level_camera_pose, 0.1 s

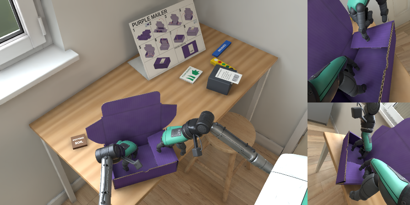R 69 938 622, 1 100 8, -99 0 13, 49, tips 15 3 124, 14 90 125, 6 44 75, -10 40 66, -22 39 60. L -87 997 613, 1 100 0, -43 0 -90, 31, tips 15 -15 124, 15 -78 125, 6 -43 74, -10 -40 66, -22 -39 60. Base. Camera 1014, 0 73 68, 100 0 0
R517734405501600508401500513049t500500500i500500500m500500500r500500500l500500500 L478749403501600500457500410031t500500500i500500500m500500500r500500500l500500500 B500500500

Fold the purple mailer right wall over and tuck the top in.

R517735406504599516400504500041t500505500i501493501l499500500 L478752403501600499458500409029t501499501i500502500
